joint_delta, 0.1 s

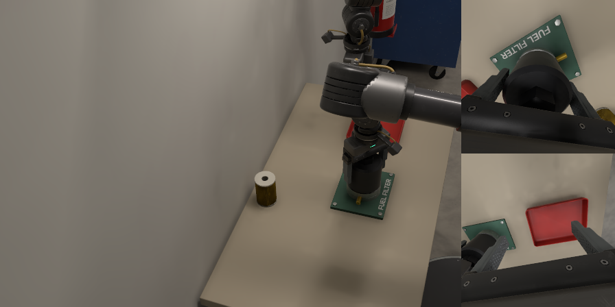R joints 122 27 -125 132 -58 9 -158, 405 -208 198, 0 0 -100, -23 -97 0, 110. L joints 101 -4 -119 115 -59 -2 -32, 381 20 84, 0 0 -100, 84 55 0, 97. Torso joints 809. Camera 493 1133 1187, 16 -72 -68, -99 -12 -10

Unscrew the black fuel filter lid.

L514491481501524504195500
